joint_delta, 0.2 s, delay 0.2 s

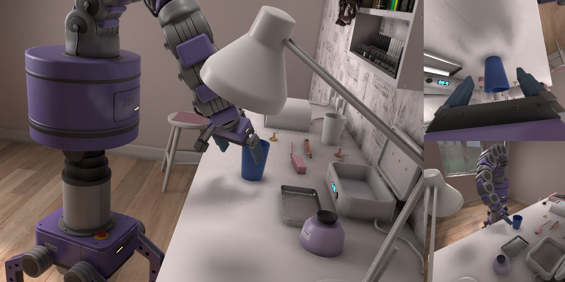R joints -3 22 30 15 12 22 -130, 566 -123 92, 17 61 -77, -96 27 0, 94. Torso joints 98. Base. Camera 817 -1060 463, -31 89 -34, 93 36 9

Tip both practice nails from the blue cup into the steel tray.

R490545490485706537387500 B500500500
